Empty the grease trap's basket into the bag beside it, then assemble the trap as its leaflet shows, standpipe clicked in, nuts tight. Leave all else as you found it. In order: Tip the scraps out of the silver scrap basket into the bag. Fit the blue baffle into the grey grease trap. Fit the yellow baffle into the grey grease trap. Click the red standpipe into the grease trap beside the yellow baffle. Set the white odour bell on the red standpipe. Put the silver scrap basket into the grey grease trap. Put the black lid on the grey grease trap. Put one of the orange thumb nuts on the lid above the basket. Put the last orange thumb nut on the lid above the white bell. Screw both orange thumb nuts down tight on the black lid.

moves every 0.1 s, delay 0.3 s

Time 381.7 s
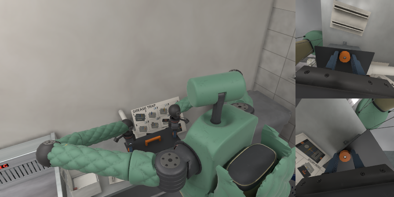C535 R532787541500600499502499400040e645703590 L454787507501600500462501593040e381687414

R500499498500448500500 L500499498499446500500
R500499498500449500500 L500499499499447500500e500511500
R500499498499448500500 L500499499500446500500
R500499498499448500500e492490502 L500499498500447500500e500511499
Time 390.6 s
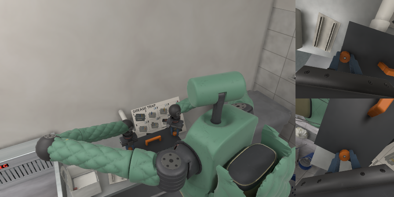C535 R532787541500600500409500541029e648713587 L454787507500600500591500542029e381681417

hold
hold
L500499498500504500500
hold
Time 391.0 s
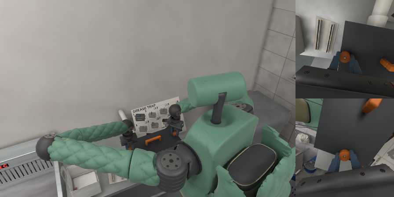C535 R532787541500600499414500551029e648714587 L454787507500600500594500533029e381680417

hold
R500499499500500500500
hold
hold
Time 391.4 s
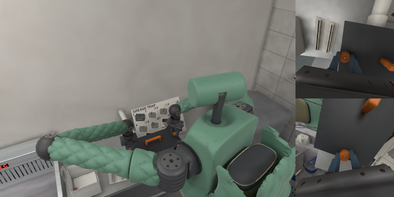C535 R532787541500600499414500552029e648714587 L454787507500600499595500532029e381680417

hold
R500499499500500500526 L500499499500502500526
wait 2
R500498498
hold
